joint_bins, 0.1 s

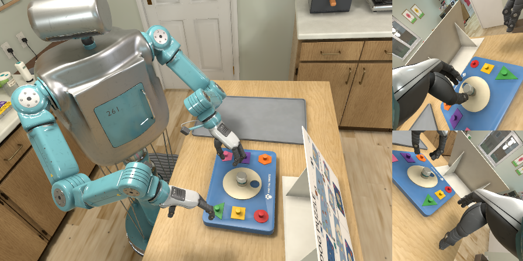R joints 47 13 -31 90 41 -84 -8, 542 -74 162, 0 0 -100, 70 71 0, 96, tips 15 -12 123, 21 106 124, 4 106 125. L joints 39 20 -38 117 8 -107 53, 486 152 165, 3 -2 -100, -97 -25 -2, 34, tips 15 -22 125, 24 -71 125, 7 -71 126. Torso joints 402. Base. Camera 931 -263 883, -60 41 -68, 66 74 -14

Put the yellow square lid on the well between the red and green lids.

128 128 128 128 128 128 128 255 128 128 128 128 128 128 128 128 128 127 129 129 131 128 126 128 90 128 128 128 128 128 128 128 128 128 128 128 128 128
